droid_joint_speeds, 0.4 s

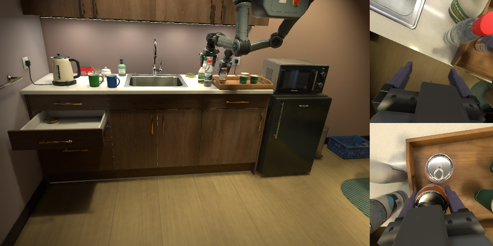R joints 22 -6 -56 58 7 -64 53, 487 70 1018, 36 -2 -93, -6 -100 0, 67. L joints -18 -1 2 117 22 -89 -20, 359 285 1119, 18 1 -98, 6 -100 0, 94. Torso joints 786. Base. Camera -1397 1094 1431, 86 -32 -39, -33 -94 4

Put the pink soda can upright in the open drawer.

[-0.21, 0.36, -0.03, 0.81, 0.03, -0.38, -0.09, 0.33, -0.20, 0.24, -0.49, 0.14, 0.13, 0.24, 0.36, 0.00, 0.000, 0.000, 0.000, 0.000]
